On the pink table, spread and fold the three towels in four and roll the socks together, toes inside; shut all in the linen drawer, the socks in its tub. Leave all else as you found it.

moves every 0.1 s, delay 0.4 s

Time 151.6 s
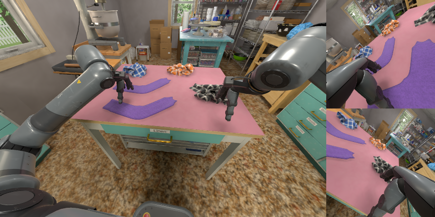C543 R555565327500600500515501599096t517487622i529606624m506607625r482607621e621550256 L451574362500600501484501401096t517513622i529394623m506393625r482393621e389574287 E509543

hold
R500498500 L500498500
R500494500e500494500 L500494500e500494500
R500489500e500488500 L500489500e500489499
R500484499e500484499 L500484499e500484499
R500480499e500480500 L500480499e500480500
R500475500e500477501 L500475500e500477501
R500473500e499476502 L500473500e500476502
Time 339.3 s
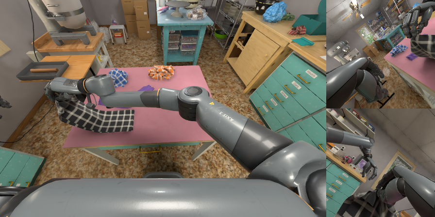C555 R385585326426567496433426498000t515545621i524558624m506559625r487552621e520565304 L332586315505597525484526405030t517477623i526430625m506430625r485430621e383589231 E500554

hold
hold
hold
hold
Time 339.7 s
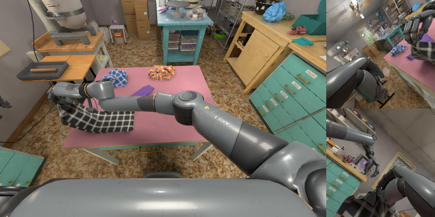C555 R383589326426567497433426498000t515545621i524558624m506559625r487552621e518567302 L332586315505597525484526405030t517477623i526430625m506430625r485430621e383589231 E500554

R504501502500500499500
R508502503500500498500
R512504505500500496500
R515505505500500495500e513485512
R518507506500500494500e516484512
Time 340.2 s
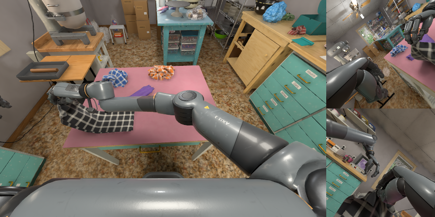C554 R384589326427568497432426498000t515545621i524558624m506559625r487552621e518566303 L332586315505597525484526405030t517477623i526430625m506430625r485430621e383589231 E500554

R520509505500500494500
R520510504500500494500
R519511504500500494500
R519512504500500494500
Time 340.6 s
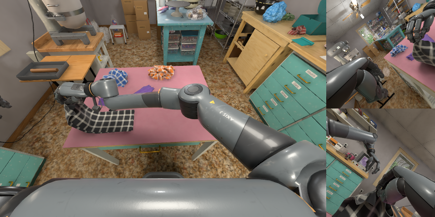C555 R390592329432573497427432498000t515545621i524558624m506559625r487552621e524562307 L332586315505597525484526405030t517477623i526430625m506430625r485430621e383589231 E500554

R518513503500500495500
R518514503500500495500
R518514502500500495500
R518514502500501495500
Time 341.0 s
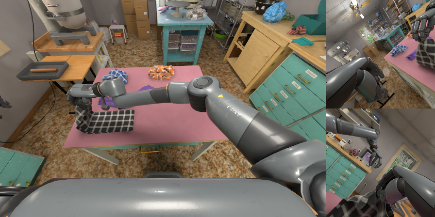C555 R399597330438579497421438498000t515545621i524558624m506559625r487552621e531558311 L332586315505597525484526405030t517477623i526430625m506430625r485430621e383589231 E500554

R518514502500501495500
R518515501500500495500
R517514500500500496500
R517515500500500496500
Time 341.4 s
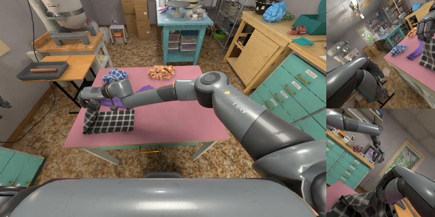C555 R407604332444583498417444499000t515545621i524558624m506559625r487552621e537557313 L332586315505597525484526405030t517477623i526430625m506430625r485430621e383589231 E500554

R517515501500500495500
R517515501500500495500
R517515500500500496500
R517516500500500496500
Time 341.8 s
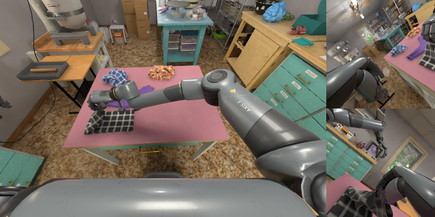C555 R415611332450586498414450499000t515545621i524558624m506559625r487552621e542556314 L332586315505597525484526405030t517477623i526430625m506430625r485430621e383589231 E500554

R517515500500500496500
R517516500500501496500
R516516500500501496500
R514514500500500496500
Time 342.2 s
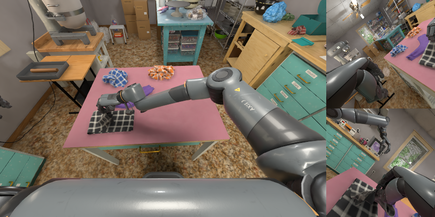C555 R423618332456590498410456499000t515545621i524558624m506559625r487552621e546555314 L332586315505597525484526405030t517477623i526430625m506430625r485430621e383589231 E500554

R512512500500500497500
R509510500500500498500
R507507500500500498500
R504503500
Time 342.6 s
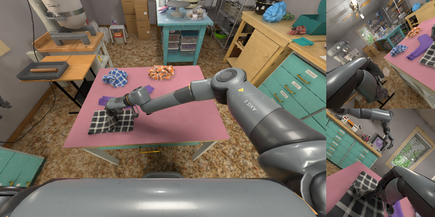C555 R430625332461592499408461500000t515545621i524558624m506559625r487552621e549555314 L332586315505597525484526405030t517477623i526430625m506430625r485430621e383589231 E500554

hold
hold
hold
R502500500
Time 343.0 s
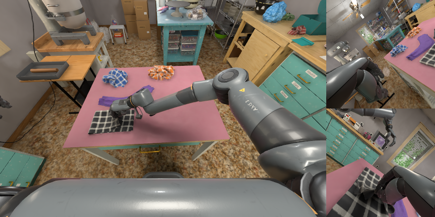C555 R433628332463593499407463500000t515545621i524558624m506559625r487552621e551555314 L332586315505597525484526405030t517477623i526430625m506430625r485430621e383589231 E500554

R504501500
R507503500500500499500
R508504500
R509504501500500499500
R511504501500500499500
R512504501500500498500
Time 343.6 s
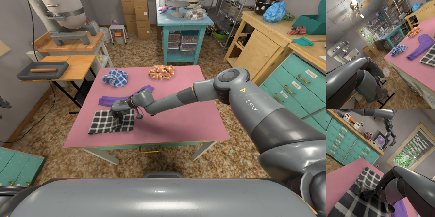C555 R434628332463593499407463500000t515545621i524558624m506559625r487552621e552555314 L332586315505597525484526405030t517477623i526430625m506430625r485430621e383589231 E500554

R511505500500500498500
R511505500500500498500
R511505501500500498500
R510503501500500498500
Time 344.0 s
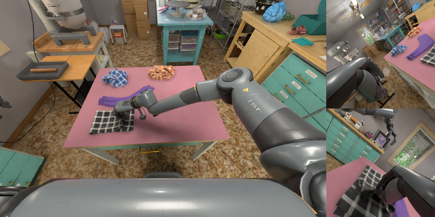C555 R439630333465594499406465500000t515545621i524557624m506559625r487552621e555555314 L332586315505597525484526405030t517477623i526430625m506430625r485430621e383589231 E500554

R508503500
R507503500500500499500
R505502500
R502501500500499499500
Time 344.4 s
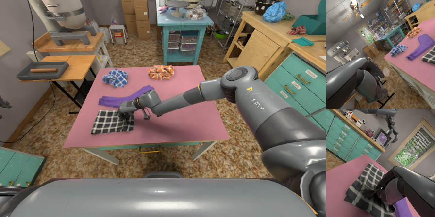C555 R443633333468595499405468500000t515545621i524557624m506559625r487552621e557554315 L332586315505597525484526405030t517477623i526430625m506430625r485430621e383589231 E500554

hold
hold
hold
R501498500i498481492
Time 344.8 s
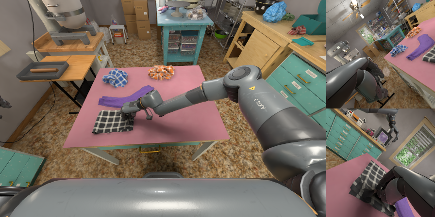C555 R446634333469595499405469500000t515545621i524557624m506559625r487552621e558553315 L332586315505597525484526405030t517477623i526430625m506430625r485430621e383589231 E500554

R501497500t504518492i499486495m500492497r500502500
R500497500t503500499i500497498m500499498r499507500
Rt502491502i500501500m500501500
R500498500t502483502i501508500m500507500r499508500
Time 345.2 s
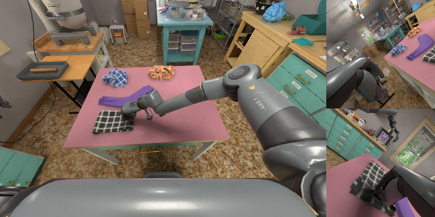C555 R446634333470595499405470499000t515545621i524557624m506559625r487552621e558552315 L332586315505597525484526405030t517477623i526430625m506430625r485430621e383589231 E500554

R500497500t501487503i500505501m500503501r500504500
R500497500t500489501i501508500m500506500r499507500
R500498500t500492500i501507500m500507500r499509500
Rt500495500
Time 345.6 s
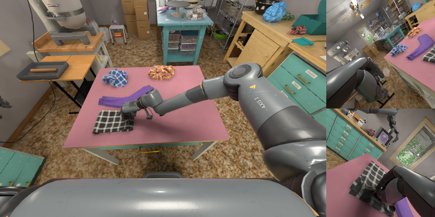C555 R446633333470595499405470500003t517539622i524558624m506559624r486559621e558552315 L332586315505597525484526405030t517477623i526430625m506430625r485430621e383589231 E500554

hold
hold
hold
R502494500
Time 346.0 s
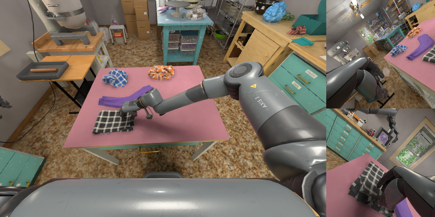C555 R446632333470595499405470499026t517525624i525568624m506568625r486568621e558551315 L332586315505597525484526405030t517477623i526430625m506430625r485430621e383589231 E500554

R504489500
R506483500
R509479500
R514477501500501500500
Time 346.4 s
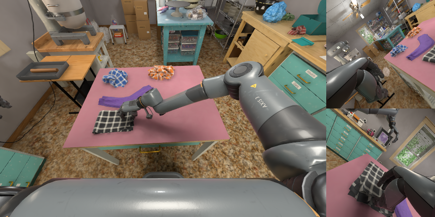C555 R446631333470595499405470499030t517524624i526570625m506570625r485570621e558550315 L332586315505597525484526405030t517477623i526430625m506430625r485430621e383589231 E500554

R518478502
R521479505500502500500
R523481507500503500500
R523482509500504499500
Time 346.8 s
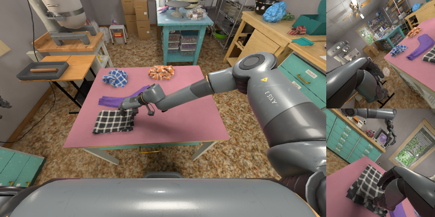C555 R450622333470595499405470500030t517524624i526570625m506570625r485570621e563542315 L332586315505597525484526405030t517477623i526430625m506430625r485430621e383589231 E500554

R523484510499504499500
R524486512499505499500
R524488513500506499500
R525489514500506499500
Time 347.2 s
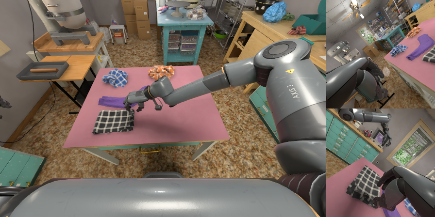C555 R460613336470595501405470504030t517524624i526570625m506570625r485570621e572534312 L332586315505597525484526405030t517477623i526430625m506430625r485430621e383589231 E500554

R525490515500506499500
R525492515499507499500
R524494515499507498500
R524495516500507498500
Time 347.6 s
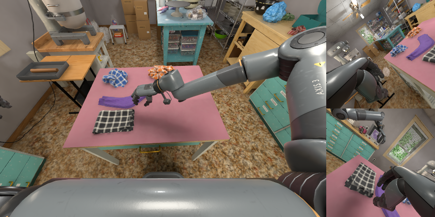C555 R471608342471596503405471513030t517524624i526570625m506570625r485570621e580527308 L332586315505597525484526405030t517477623i526430625m506430625r485430621e383589231 E500554

R525497516500507499500
R523498515500507499500
R520498513500506499500
R514499510500504499500
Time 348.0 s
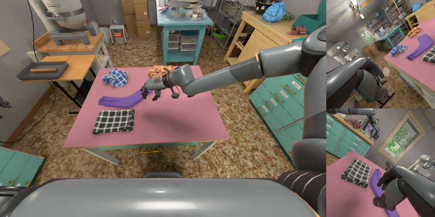C555 R482605349474596505406473523030t517524624i526570625m506570625r485570621e585523305 L332586315505597525484526405030t517477623i526430625m506430625r485430621e383589231 E500554

R510500506500503499500
R505500503
hold
hold
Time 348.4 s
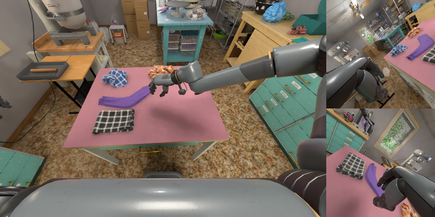C555 R490604355475597508409474531030t517524624i526570625m506570625r485570621e589521302 L332586315505597525484526405030t517477623i526430625m506430625r485430621e383589231 E500554

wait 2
R498499500500501501500
R495499500500501502500
R493498500501501503500
R490497501502501504500
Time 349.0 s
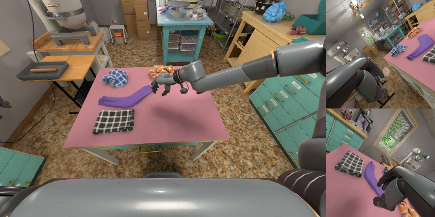C555 R492604356476597508409475533030t517524624i526570625m506570625r485570621e589521301 L332586315505597525484526405030t517477623i526430625m506430625r485430621e383589231 E500554

R489496501502502504500
R488494502501502505500
R488492503501503506500
R490491505502504507500
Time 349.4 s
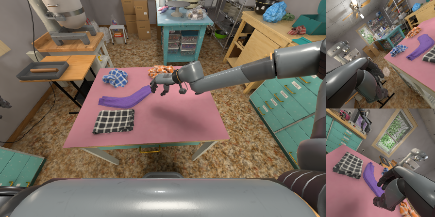C555 R489603356473596509410471534030t517524624i526570625m506570625r485570621e591525302 L332586315505597525484526405030t517477623i526430625m506430625r485430621e383589231 E500554

R494489506502505507500e513530495
R498488508502507506500e514532493
R503489509502507506500e513534491 Le500501500
R509488512501508505500e514535488
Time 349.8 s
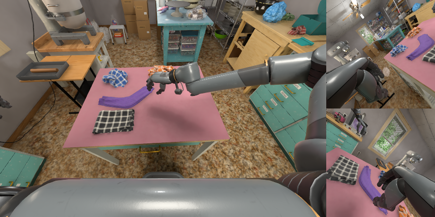C555 R484600357466593512414464536030t517524624i526570625m506570625r485570621e593533302 L332586315505597525484526405030t517477623i526430625m506430625r485430621e383589231 E500554

R516489513500509504500e515533485
R523490513500509503500e515532482
R530492513500509502500e515532479
R536494512499509501500e514531477
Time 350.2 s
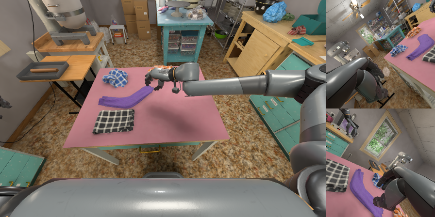C554 R483595362459589519422455544030t517524624i526570625m506570625r485570621e599547298 L332586315505597525484526405030t517477623i526430625m506430625r485430621e383589231 E500554

R541497510499509500500e513529475
R545499507499509499500e513526473
R548501504498508497500e512523472
R550502501498507496500e511520471
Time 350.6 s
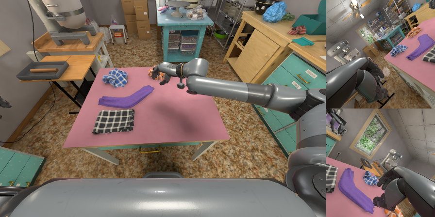C555 R494590367458588524431452554030t517524624i526570625m506570625r485570621e605561289 L332586315505597525484526405030t517477623i526430625m506430625r485430621e383589231 E500554

R551503498498506496500e511516470
R550504495497505496500e510512472
R547504492497504495500e508510474
R543503490498503495500e507509474
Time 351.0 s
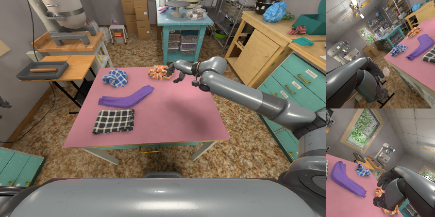C555 R515590370463589527437455564030t517524624i526570625m506570625r485570621e611571277 L332586315505597525484526405030t517477623i526430625m506430625r485430621e383589231 E500554

R539503489498502495500e506506477
R535503489498502496500e505504480
R530502490498502496500e504502483
R524502491498501496500e503501486
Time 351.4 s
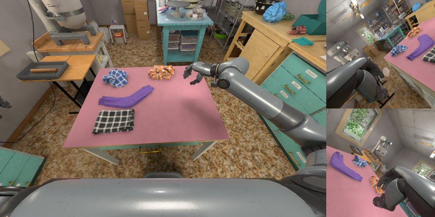C555 R537592367471592526439461569030t517524624i526570625m506570625r485570621e615576264 L332586315505597525484526405030t517477623i526430625m506430625r485430621e383589231 E500554

R518501493e502500490
R512501495499500498500e502500493
R507500497e501500497
L500500500
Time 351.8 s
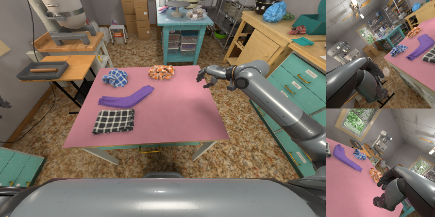C554 R552594363477594525439467572030t517524624i526570625m506570625r485570621e617578255 L332586315505597525484526405030t517477623i526430625m506430625r485430621e383589231 E500554

R500500500
hold
hold
L505500506500499500500
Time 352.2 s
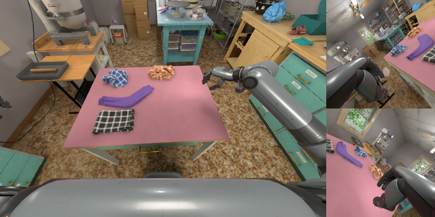C555 R557594361480595524439469572030t517524624i526570625m506570625r485570621e617578253 L332586315505597525484526405030t517477623i526430625m506430625r485430621e383589231 E500554

L510500512500498500500
L516500519500496500500
L520501525499495500500
L524500529499495500500
L527501531500494500500
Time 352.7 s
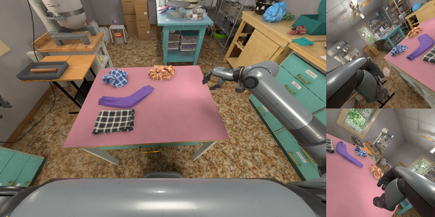C554 R557594361480595524438469572030t517524624i526570625m506570625r485570621e617578253 L333586316504597525485526405030t517477623i526430625m506430625r485430621e383590231 E500554

L528502532500494500500
L528502532499494500500
L528502532499494500500
L528503532500494500500
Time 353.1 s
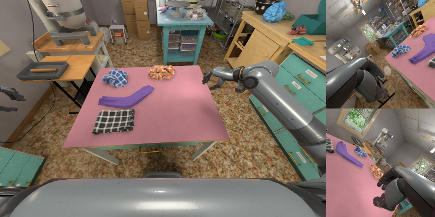C555 R557594361480595524438469572030t517524624i526570625m506570625r485570621e617578253 L343587328503597524492525403030t517477623i526430625m506430625r485430621e385592234 E500554

L528504532500494501500
L529504531499494501500
L529504530499494500500
L529504531499494500500
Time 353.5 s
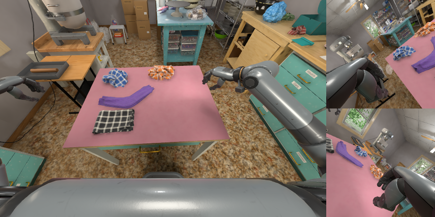C555 R557594361480595524438469572030t517524624i526570625m506570625r485570621e617578253 L355588342501597523502523403030t517477623i526430625m506430625r485430621e386594240 E500554

L529505530499494500500
L530505530499494501500
L530507529499494501500
L529509529499494500500
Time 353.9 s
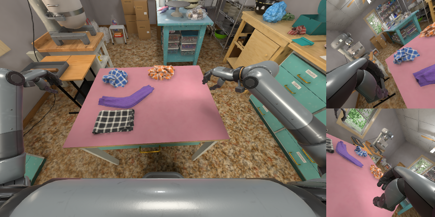C555 R557594361480595524438469572030t517524624i526570625m506570625r485570621e617578253 L368590356498598521511522403030t517477623i526430625m506430625r485430621e388594249 E500554

L530511529499494499500
L529513528499494500500
L528516526498494500500
L528518525498494499500
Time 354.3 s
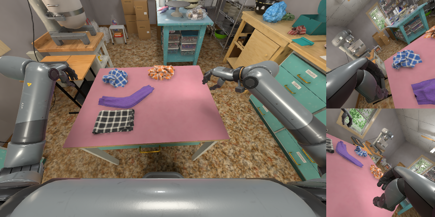C555 R557594361480595524438469572030t517524624i526570625m506570625r485570621e617578253 L381593369496598519520519404030t517477623i526430625m506430625r485430621e391595260 E500554

L528519525498494499500
L528520525498495499500
L527522524497495499500
L526523523497495499500
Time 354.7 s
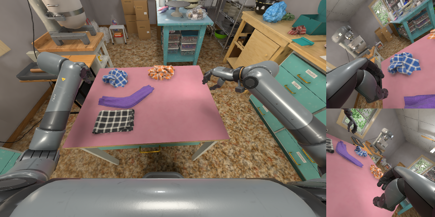C555 R557594361480595524438469572030t517524624i526570625m506570625r485570621e617578253 L393599381495599515530516406030t517477623i526430625m506430625r485430621e398596271 E500554

L526523522498495499500
L526524521498495499500
L524522519498495499500
L520519516498496499500
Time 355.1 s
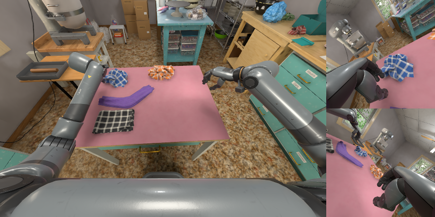C555 R557594361480595524438469572030t517524624i526570625m506570625r485570621e617578253 L406609392496599510538511408030t517477623i526430625m506430625r485430621e407595282 E500554

L515515512498497499500
L510510508
L505504504500499500500
hold
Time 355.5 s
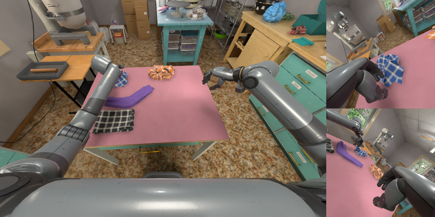C555 R557594361480595524438469572030t517524624i526570625m506570625r485570621e617578253 L416619401497600506545507411030t517477623i526430625m506430625r485430621e417594290 E500554

hold
hold
L500503501
L501507502499499499500i500501500m500501500r500501500
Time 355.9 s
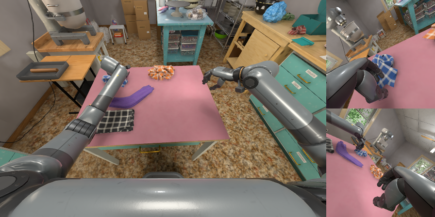C555 R557594361480595524438469572030t517524624i526570625m506570625r485570621e617578253 L420623404498600504548505412030t517477623i526430625m506430625r485430621e420593292 E500554

L502511504498499499500t500499500
L503512505498499499500t500498500i500502500m500502500r500502500
L503513505499499499500t500496499i500503499r500501500
L503513505499498499500t500499500i500501500r500501500
